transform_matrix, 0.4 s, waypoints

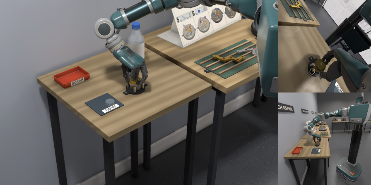R 496 -276 48, -1 1 -100, -97 25 1, 31, tips 11 23 124, 24 73 126, 6 65 123, -10 43 56, -22 42 51. Base. Camera 274 1135 946, 12 -82 -56, -99 -14 -1
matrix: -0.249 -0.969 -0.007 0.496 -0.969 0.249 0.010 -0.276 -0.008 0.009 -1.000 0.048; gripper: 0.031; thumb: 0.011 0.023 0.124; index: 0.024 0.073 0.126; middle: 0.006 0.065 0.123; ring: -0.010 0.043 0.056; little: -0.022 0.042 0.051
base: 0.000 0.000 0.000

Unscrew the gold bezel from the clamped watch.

matrix: -0.249 -0.969 -0.007 0.496 -0.969 0.249 0.011 -0.276 -0.009 0.010 -1.000 0.048; gripper: 0.015; thumb: 0.020 0.039 0.121; index: 0.023 0.061 0.124; middle: 0.006 0.061 0.122; ring: -0.010 0.044 0.055
base: 0.000 0.000 0.001
